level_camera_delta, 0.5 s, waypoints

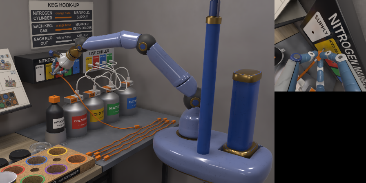R -428 362 1722, -66 63 41, 25 -33 91, 9, tips 0 -15 145, 7 3 142, -13 8 146. Base. Camera 702, 1 26 97, 100 -2 0

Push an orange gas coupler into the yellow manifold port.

R495500505500501500491t499511494i499499500m511486491 B500500500
